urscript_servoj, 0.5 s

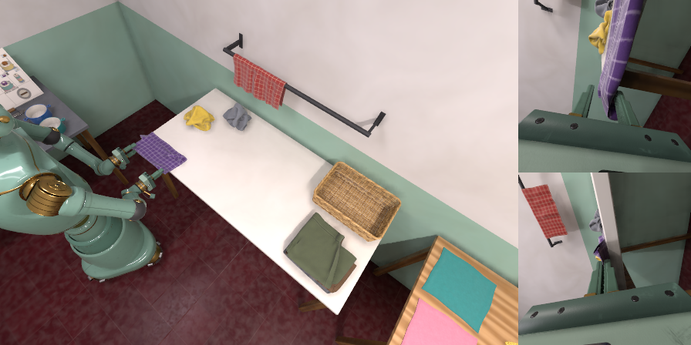R joints 39 22 -106 77 -27 -101 69, 462 -125 11, 100 0 -3, -3 -1 -100, 2. L joints 31 23 -93 75 -40 -90 62, 465 127 2, 100 0 -4, -4 0 -100, 38. Torso joints 368. Base. Camera 197 -981 1288, 42 29 -86, 64 -77 6
servoj([0.6852, 0.3899, -1.8528, 1.3454, -0.4711, -1.7637, 1.2053]) # right
rq_move(250) # right
servoj([0.5398, 0.3960, -1.6154, 1.3059, -0.7021, -1.5782, 1.0833]) # left
rq_move(166) # left
set_torso([0.368])
set_base([0.000, 0.000, 0.0000])

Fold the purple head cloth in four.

rq_move(254) # right
servoj([0.5585, 0.3884, -1.6095, 1.2910, -0.6981, -1.5539, 1.0741]) # left
rq_move(224) # left
